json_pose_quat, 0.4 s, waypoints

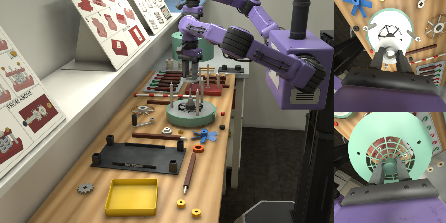R 470 -356 319, 0 0 -100, 79 -62 0, 35. L 482 -7 203, 0 0 -100, 79 -62 0, 37. Base. Camera 471 1472 704, 7 -91 -41, -100 -6 -3
{"right": {"position": [0.470, -0.356, 0.319], "rotation": [0.001, 0.899, 0.437, 0.000], "gripper": 0.035}, "left": {"position": [0.482, -0.007, 0.203], "rotation": [0.001, -0.900, -0.436, -0.001], "gripper": 0.037}, "base": [0.000, 0.000, 0.000]}

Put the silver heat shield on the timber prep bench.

{"right": {"position": [0.470, -0.356, 0.320], "gripper": 0.025}, "left": {"position": [0.388, -0.079, 0.201], "rotation": [0.002, -0.875, -0.484, 0.002], "gripper": 0.000}}
